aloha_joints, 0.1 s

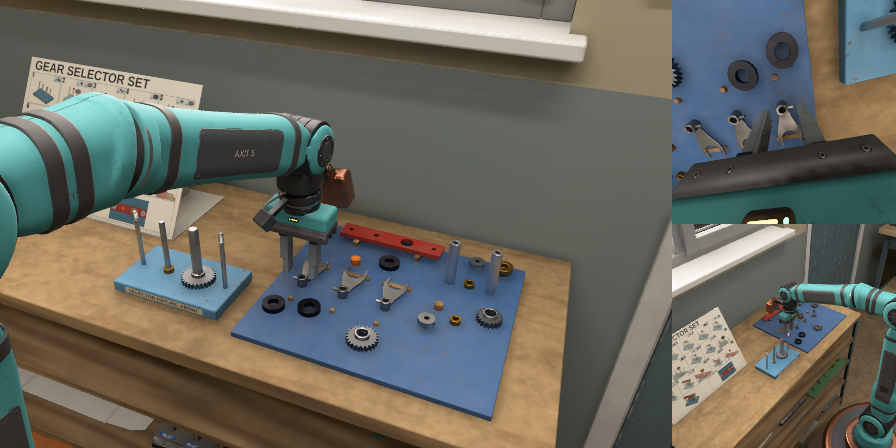R joints 22 -1 111 0 70 -5, 583 -213 46, 0 0 -100, 30 95 0, 36. Base. Camera -205 -327 619, 85 6 -52, 9 -100 3
[0.388, -0.025, 1.942, 0.000, 1.221, -0.080, 0.33, 0.000, 0.000, 0.000]

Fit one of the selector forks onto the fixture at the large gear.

[0.385, -0.017, 1.964, -0.004, 1.197, -0.076, 0.33, 0.000, 0.000, 0.000]
